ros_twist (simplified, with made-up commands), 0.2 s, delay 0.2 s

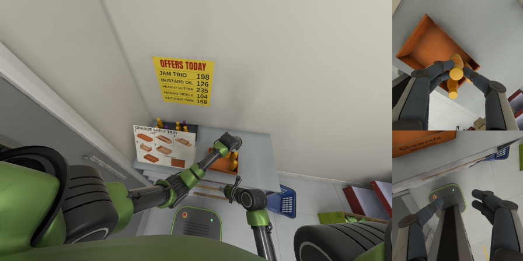R 264 -159 161, 15 -15 -98, -25 -96 11, 53, tips 0 -36 145, 12 34 147, -12 34 147. L 542 -147 155, 17 3 -98, 57 -82 7, 16, tips 0 16 145, 12 -14 146, -12 -18 146. Base. Camera 104 10 948, 57 9 -82, 16 -99 0

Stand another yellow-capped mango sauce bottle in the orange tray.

right_twist: {linear: {x: 0.000, y: 0.000, z: 0.000}, angular: {x: 0.00, y: 0.00, z: 0.00}}
right_gripper: {position: 0.054}
right_thumb: {thumb_x: 0.000, thumb_y: 0.000, thumb_z: 0.000}
right_index: {index_x: 0.000, index_y: 0.000, index_z: 0.000}
right_middle: {middle_x: 0.000, middle_y: 0.000, middle_z: 0.000}
left_twist: {linear: {x: -0.001, y: 0.000, z: -0.049}, angular: {x: 0.00, y: 0.00, z: 0.00}}
left_gripper: {position: 0.001}
left_thumb: {thumb_x: 0.000, thumb_y: 0.000, thumb_z: 0.000}
left_index: {index_x: 0.000, index_y: 0.000, index_z: 0.000}
left_middle: {middle_x: 0.000, middle_y: 0.000, middle_z: 0.000}
cmd_vel: {linear: {x: 0.000, y: 0.000}, angular: {z: 0.00}}
